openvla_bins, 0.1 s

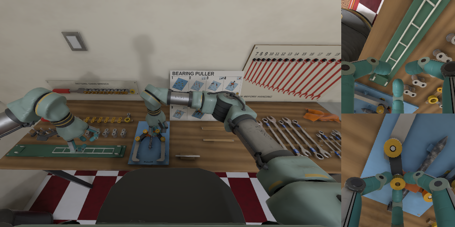R -72 94 615, 0 69 73, -100 -2 2, 22, tips 0 -19 147, 16 10 146, -17 8 147. L -376 131 516, 0 69 73, -87 -36 34, 24, tips 0 20 133, 17 -10 133, -17 -10 133. Base. Head 0 46. Camera 566, 0 -69 -73

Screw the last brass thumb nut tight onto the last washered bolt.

128 128 128 128 98 96 48 128 127 128 129 129 128 128 128 128 128 128 128 128 128 128 43 128 128 128 128 128 128 128 128 128 128 128 128 128 128
